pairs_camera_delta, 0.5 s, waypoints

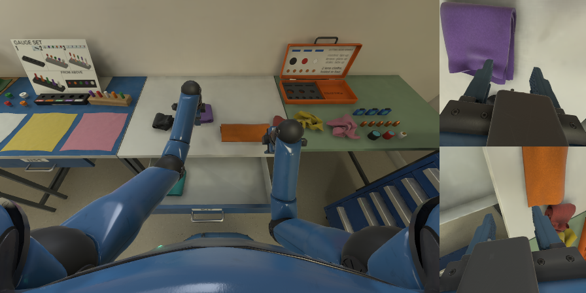R 209 -10 716, 0 16 99, -1 -99 16, 59. L -114 -149 861, -1 32 95, 2 95 -32, 59. Base. Head 0 56. Camera 1499, 0 -56 -83

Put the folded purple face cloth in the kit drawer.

R: position x=+0 y=+0 z=+0 | L: position x=+10 y=-8 z=+26 rotation rx=-2.5 ry=-2.1 rz=-3.8 grip=-6 | base forward=+0 left=+0 turn_left=+0.0 | head pan=-0.1 tilt=+0.0
